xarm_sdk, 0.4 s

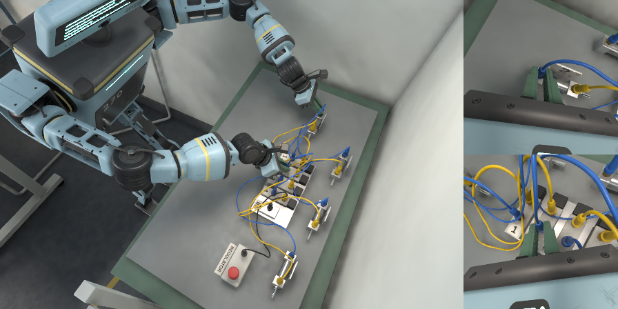R 710 66 74, 52 42 -74, 64 -77 1, 11. L 724 354 77, 66 12 -74, 17 -98 0, 11. Base. Camera 798 -427 939, -27 44 -86, 87 49 -1
right.set_servo_cartesian([710.2, 66.2, 74.2, 179.5, -41.9, 40.0])
right.set_gripper_position(88)
left.set_servo_cartesian([724.3, 354.2, 77.0, 179.9, -42.2, 10.1])
left.set_gripper_position(88)
base.move(0.0, 0.0, 0.0)

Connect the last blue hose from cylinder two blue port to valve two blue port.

right.set_servo_cartesian([709.2, 65.7, 79.1, 179.4, -42.5, 40.0])
right.set_gripper_position(181)
left.set_servo_cartesian([724.7, 353.9, 80.2, 179.6, -42.6, 10.3])
left.set_gripper_position(181)
base.move(0.2, 0.2, 0.0)
